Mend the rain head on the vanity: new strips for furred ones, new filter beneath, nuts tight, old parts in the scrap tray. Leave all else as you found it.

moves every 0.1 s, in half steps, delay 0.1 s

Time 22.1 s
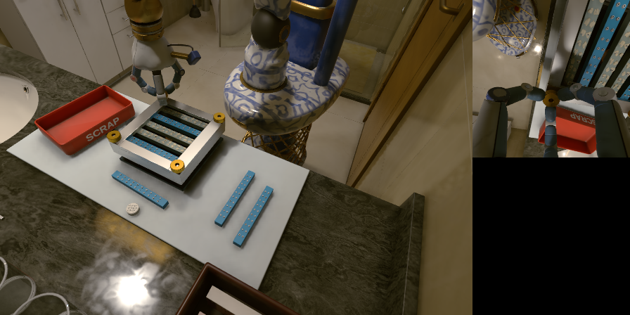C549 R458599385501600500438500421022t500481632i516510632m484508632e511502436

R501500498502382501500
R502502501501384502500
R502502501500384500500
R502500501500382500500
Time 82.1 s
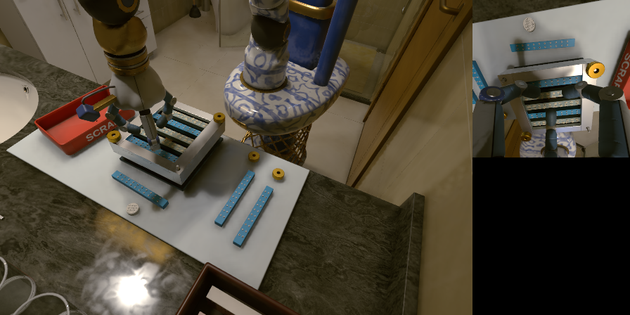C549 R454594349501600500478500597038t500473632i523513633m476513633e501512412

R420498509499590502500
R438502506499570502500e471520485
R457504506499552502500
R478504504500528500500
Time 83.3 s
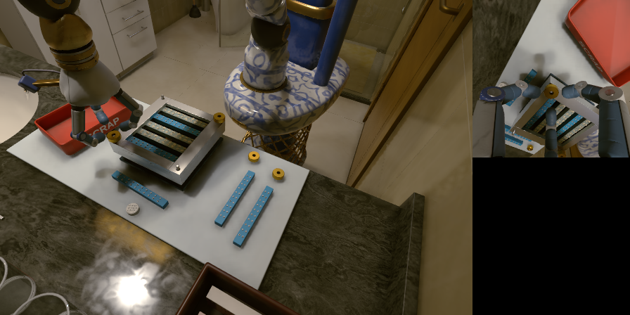C549 R439594351500600500535500594036t500474633i522513633m477513633e495517407

R502522499t500502499i498499499m502499499
R500532500t500501500i501500500m500500501
R500526500i501500500
hold
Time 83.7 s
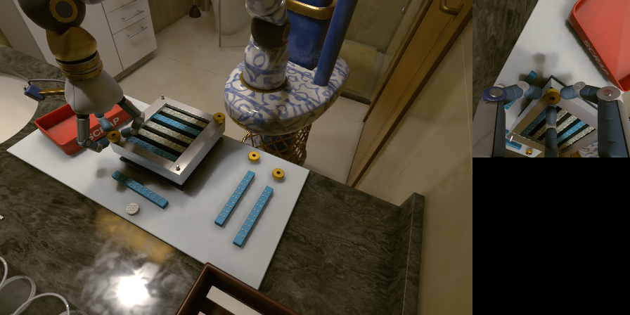C549 R439599350501600500534500594033t500476632i521512632m479512633e495518407

hold
Rm500500499
Rt500503500i498499500m503498499
Rt500505500i496498500m505497499
hold
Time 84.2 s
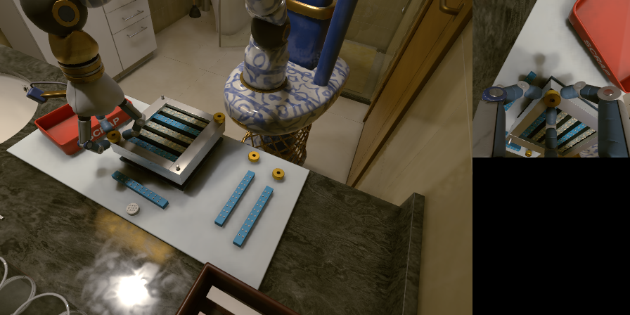C549 R440599350501600500534500594030t500478632i521511632m480511632e495518407

Rt500504500i496498500m504498500
Rt500503500i496498500m500501500
Rt500503500i500501500
Rt500502498i495498497m506497497
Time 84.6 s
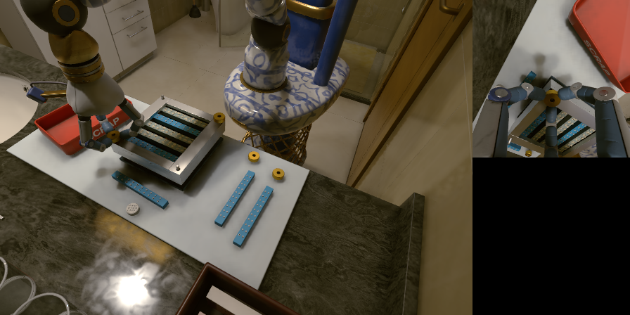C549 R439599350501600499534500594023t500482633i518510633m482510633e495518407

R500500500t500504496i491495494m511494494
R500500500500492500500m510494494
R498498499499452502500t500505497i490495494
R498498499501406502500t500505497i490494494m510494494
R498498499502382501500t500506496i490493493m512494493
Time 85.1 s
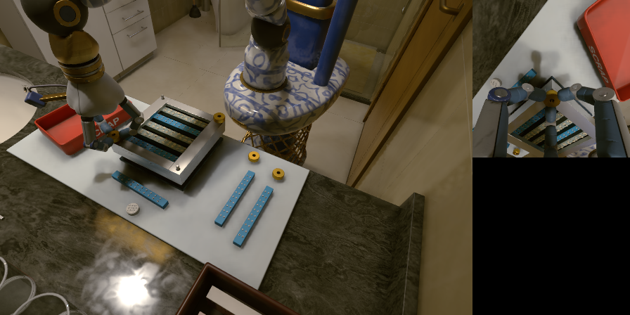C549 R439599351500600500512500599020t500483631i515510632m483508632e494518407

R499498498500378500500t500507495i489492492m514494491
R499498498500378500500t500508495
R498498499500378500500m515494490
R498498499502378501500
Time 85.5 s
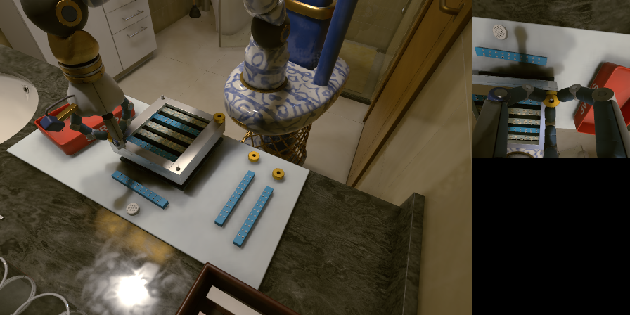C549 R440599351500600500423500564020t500483631i515510632m483508632e490518411

R498498499502378501500
R499498498500378500500
R496498499500378500500e478502518
R496498499500378500500
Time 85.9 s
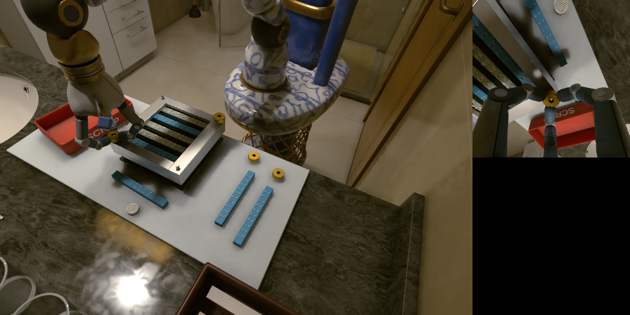C549 R440599351500600501402500480020t500482631i515509632m483508632e487518414

R497498497500376500500
R497498497500376500500
R499498498500378500500
R497498497500378500500
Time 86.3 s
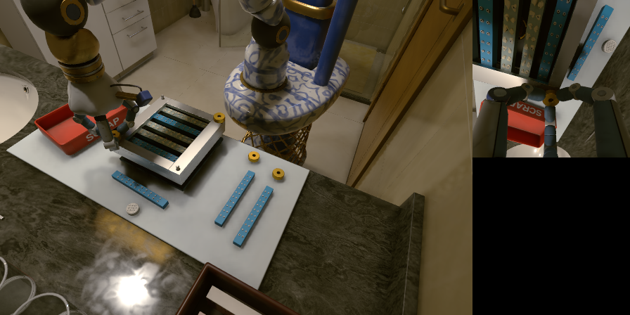C549 R439599351500600501445500417020t500482632i516508632m484507632e484518416

R497498497500378500500
R496498499499378502500i489493492m514496491
R498500499499378502500e476510518
R498500499502378501500
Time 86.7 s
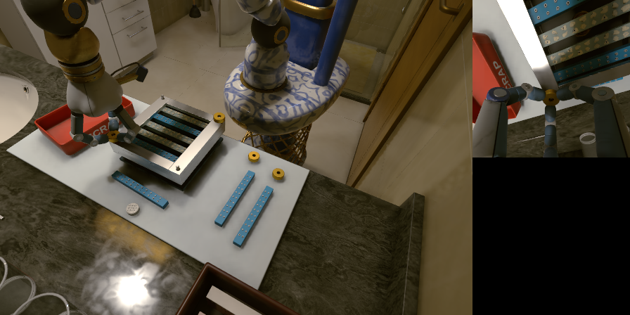C549 R439599350499600500541500409020t500482632i516508632m485508632e479520420

R496500499502378501500
R497500497500378500500
R498500499500378500500
R498500499500378500500i487492491m512494491
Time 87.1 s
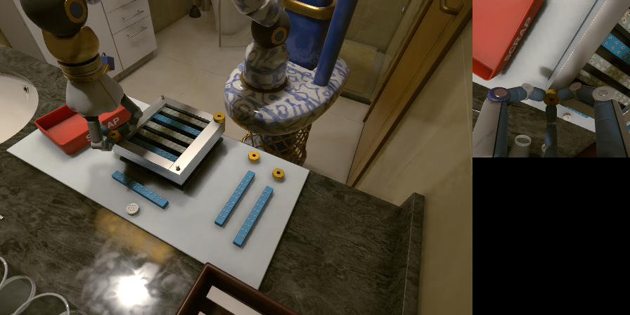C549 R439599350500600500597500474020t500482632i517509632m485509632e474522423

R498500499500378500500
R496500499499378502500e471518514
R496500499501386502500
R496500499500428500500
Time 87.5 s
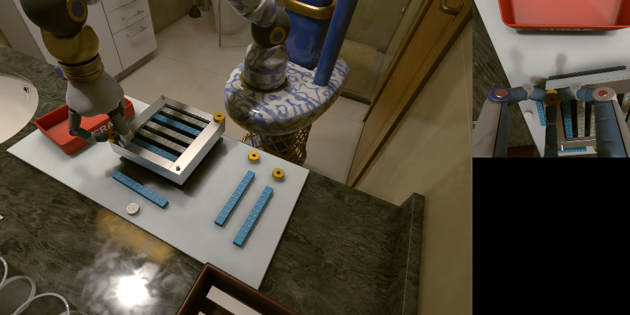C549 R439599350500600500587500549020t500483631i516510632m484509632e470525425

R496500499500472500500
hold
hold
R496500499500504500500t500505497i491492494m511495494
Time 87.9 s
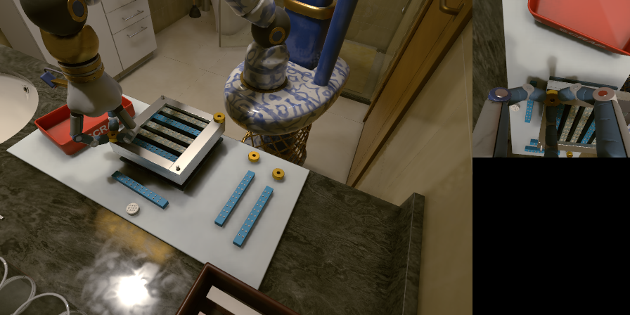C549 R439599350500600500574500567020t500483631i516510632m484509632e468526426

R496500499500516500500t500502499i497497498m504498498
R496500499500554500500t500499500i500501500m499500500
R498500499500592500500t500498500i501501500m499500500
R498500499500612500500t500498500i501501500m499500500
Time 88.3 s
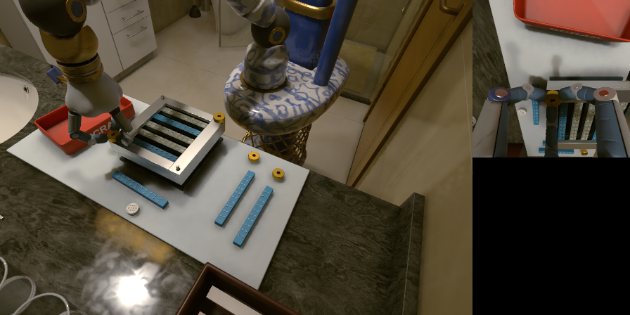C549 R439599350500600500593500536024t500482631i518511633m482511633e471525424

R500500500500618500500t500497500i501501499m499500499
R500500500498616499500t500497500i502502499m497501499
R500498500498616499500t500497500
R500498500500616500500m499501500
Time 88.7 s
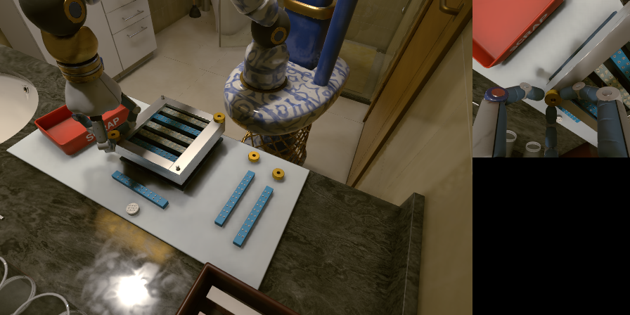C549 R439599350500600500593500463028t500479631i520512632m481511632e474522422

R501498498500614500500t500498500e516494488
R500500500498614499500t500498501i500499501m500500501
R499500502498616499500m499500501
R502500501501616498500
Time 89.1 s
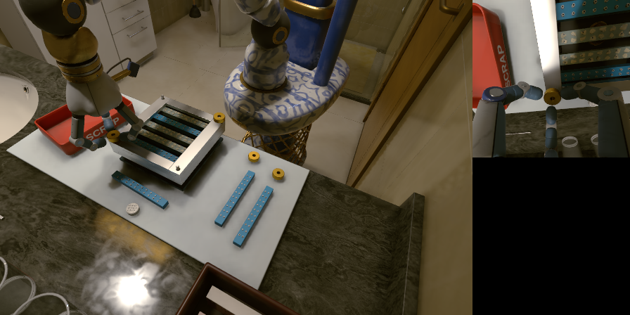C549 R439599350499600500533500406031t500477632i521512632m480512632e478520420

R502500499501614498500
R500500500500614500500
R500498500498616499500
R500500500498616499500
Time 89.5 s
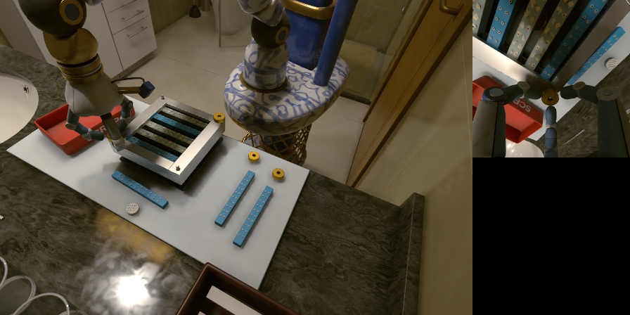C549 R439599350500600500442500418031t500476632i521512633m479511633e484519416

R500500500500614500500
R500500500500614500500
R500500500498614499500
R500500500498616499500
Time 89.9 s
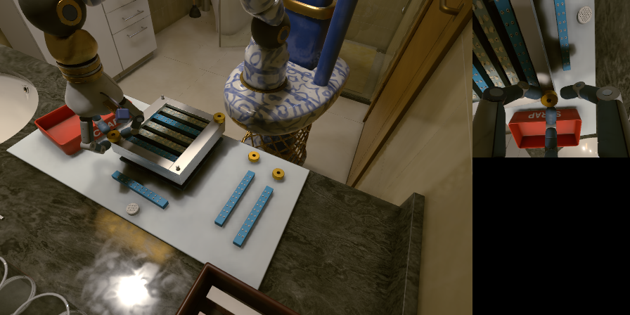C549 R439599350500600500402500479031t500476632i521512633m479511633e487518414

R500498500500616500500e511498491
R500498500500616500500
R499500502500614500500
R502500501500614500500
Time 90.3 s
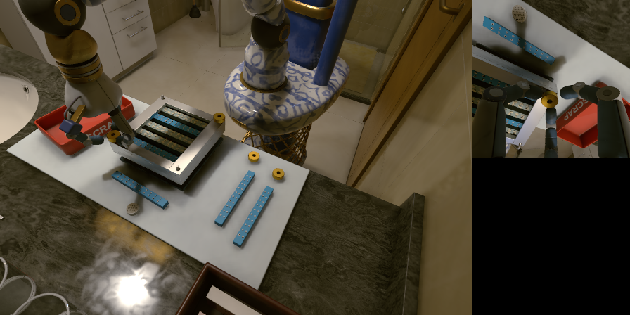C549 R439599350500600500426500567031t500476632i521512633m479511633e490518410

R500500500500616500500
R500500500498616499500
R500500500500608500500
R500500500500568500500
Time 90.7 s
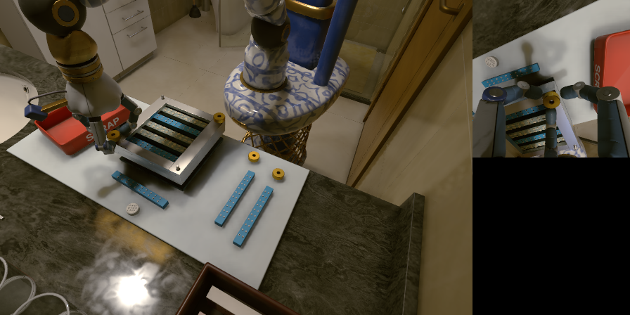C549 R439599350500600500491500600031t500476632i521512633m479512633e493518408

R500500500
hold
hold
Rt500503500i497499500m503499500
Rt500505500i496497500m504498500
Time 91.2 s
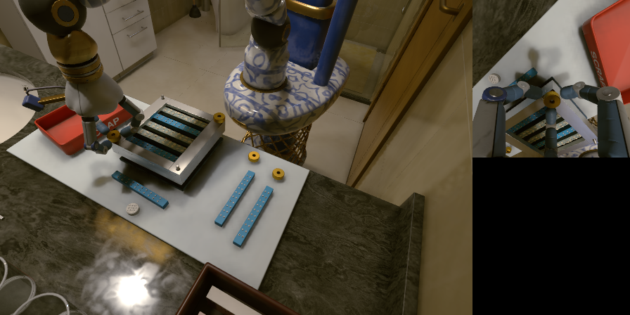C549 R439599350500600500511500599031t500476632i520512633m479512633e494518407

Ri496497500m504498500
Rt500504500i495497500m500500499
Ri495498500m499500500
Rt500503500i500500499
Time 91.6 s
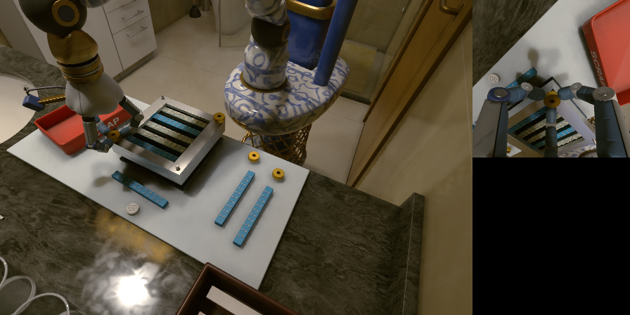C549 R439599350500600500511500599023t500482633i516509634m480511633e494518407

Rt500500499i497499498m504498498
Rt500501498i495497496m507497496
R500500500500492500500i495497497m506497497
R500498500500452500500t500500499i496498498m504498498
R500498500500410500500
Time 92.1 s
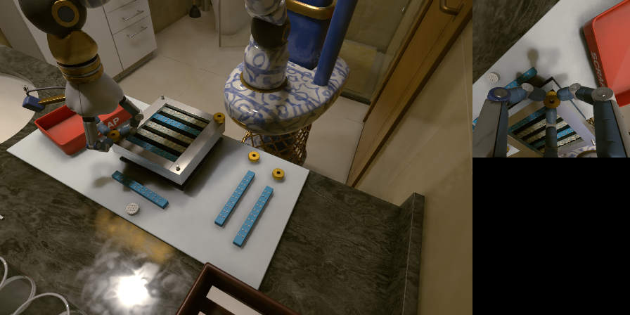C549 R439599350500600500505500600022t500482632i516509632m482510632e494518407

R500498500501388502500
R500500500501384502500t500502500i497497498m505499498
R500500500500384500500
R500498500501382498500t500502499i496497497e478502518
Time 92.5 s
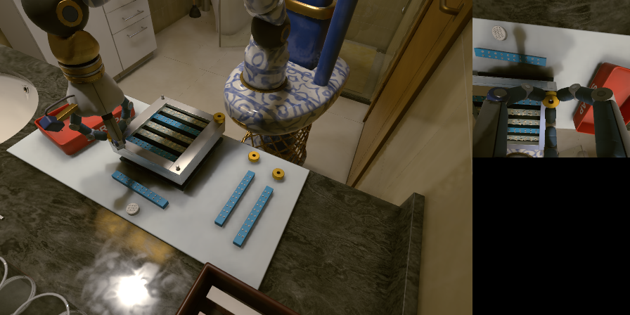C549 R439599350499600500424500565022t500482632i515509633m481509632e491517410

R500498500502382501500m505499498
R499500502502382501500
R500500500500382500500i497497498
R498500501500384500500
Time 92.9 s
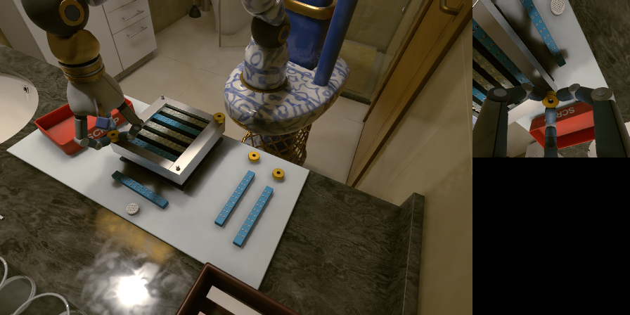C549 R440599350499600500400499494021t500481632i515509632m482509632e488518413

R498498501502384501500
R498498499502384501500
R498500499500382500500
R499500502500382500500
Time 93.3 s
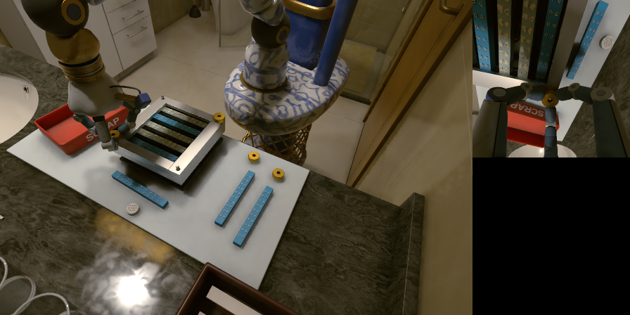C549 R440599350499600500439500421022t500480632i515508632m483509632e485518415

R498500501502382501500e476508516
R498500499502384501500
R498500499500384500500
R498500499500384500500m502499499
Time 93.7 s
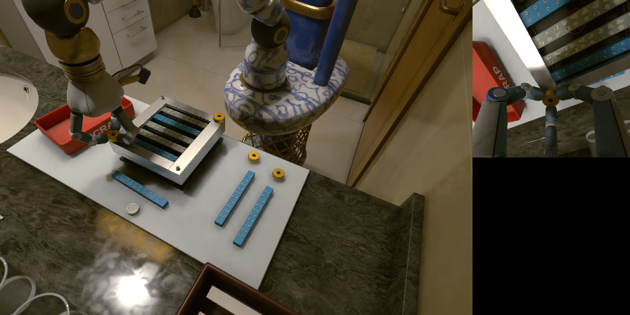C549 R440599350499600500521500402022t500481632i516508633m484509632e481519419

R498500499502382501500
R498500499502382501500
R498500499500384500500
R500500500500382500500e472514517
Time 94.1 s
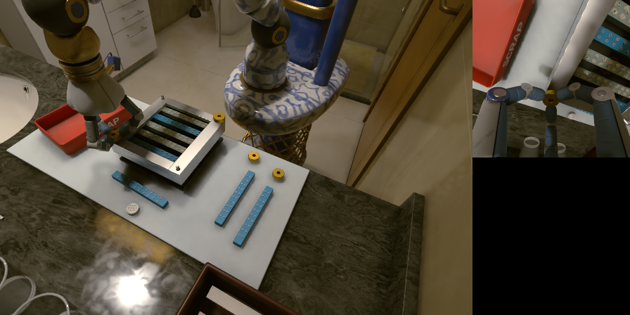C549 R440599351500600500592500462022t500481632i516509633m483509632e476521422

R500500500502382501500i495496497
R500500500502384501500
R501500498500384500500
R501500498500390500500
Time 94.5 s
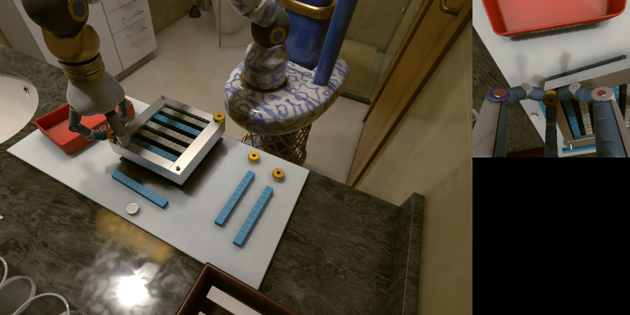C549 R440599351500600500589500545021t500481632i516508633m483509632e470525425

R501500498500430500500
R500500500500474500500
hold
hold
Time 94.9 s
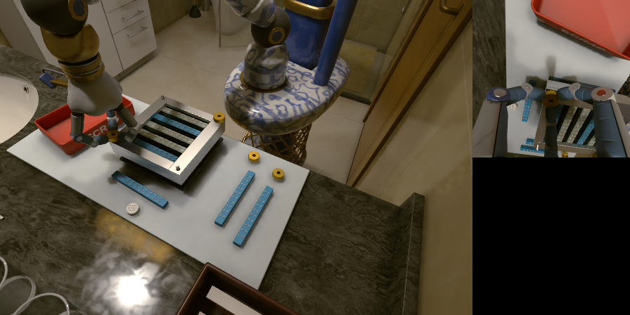C549 R440599351500600500571500571021t500481632i516508633m483510632e469526426

R501500498500506500500i498497498m501499500
R501500498500516500500t500501500i499499500
R502500499500552500500t500499500i500501500m499500500
R502500501500592500500t500498500i501501500m499501500
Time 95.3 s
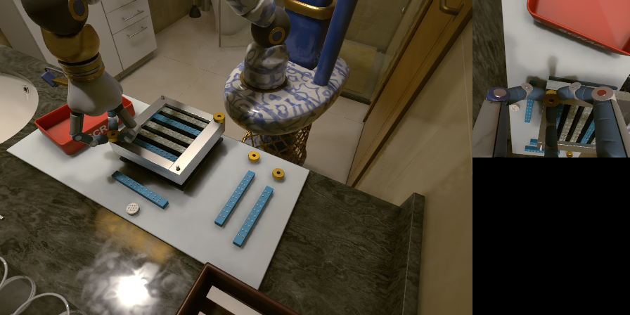C549 R440599351500600500577500563022t500481632i517508633m483510632e469526426

R500500500500612500500t500498500m498501500
R500500500500614500500t500498500i501501500m497501500e518490489
R500500500498614499500t500497500i502502500m498501500
R500500500498616499500t500498500
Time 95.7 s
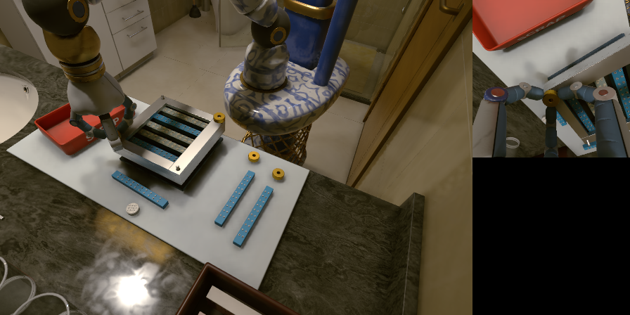C549 R440599351500600500599500489027t500478632i518509633m481511632e473523424

R500498500500616500500i503502500
R500498500501614498500i502501499
R500500500498614499500t500499500i501501499
R498500499498614499500m499501500
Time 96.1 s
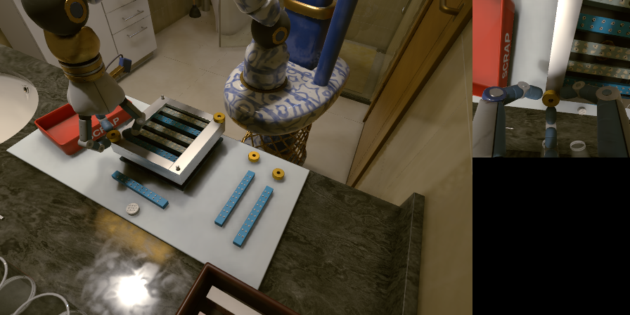C549 R440599351500600500548500412031t500477632i521511633m480511632e479520420

R500500500500614500500
R500500500501614498500
R500498500500614500500
R500498500498616499500
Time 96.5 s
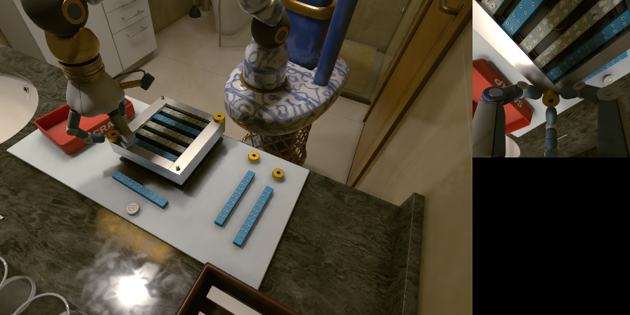C549 R440599351500600500477500403032t500476632i521512632m479512633e482519418

R500500500498616499500
R500500500500614500500e511498491
R500500500500614500500
R500500500498614499500
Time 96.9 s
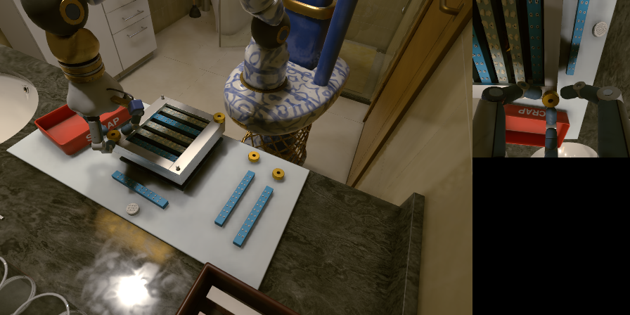C549 R440599350500600500412500453032t500476632i521512632m479512633e485518415

R500500500498614499500
R500500500500616500500
R500500500500616500500
R500498500500614500500
